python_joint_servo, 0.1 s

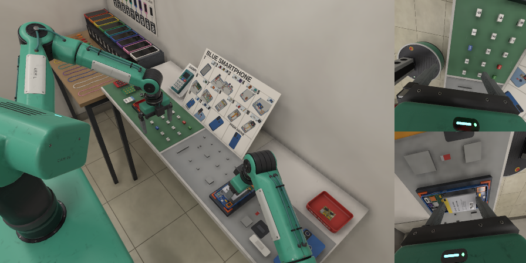R joints 63 25 -64 102 74 -93 159, 558 -21 47, 0 27 -96, -100 -1 0, 77. L joints -42 118 29 117 102 -67 -48, 486 388 86, 0 0 -100, 100 2 0, 110. Torso joints 606. Base. Camera 138 -329 839, 43 55 -71, 80 -61 1
right.servo_j([1.106, 0.430, -1.117, 1.781, 1.286, -1.626, 2.771])
right.gripper.move(0.077)
left.servo_j([-0.730, 2.056, 0.513, 2.050, 1.779, -1.171, -0.830])
left.gripper.move(0.110)
torso.move(0.606)
base.move(0.000, 0.000, 0.000)

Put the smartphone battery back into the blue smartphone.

right.servo_j([1.099, 0.434, -1.114, 1.783, 1.284, -1.616, 2.768])
right.gripper.move(0.073)
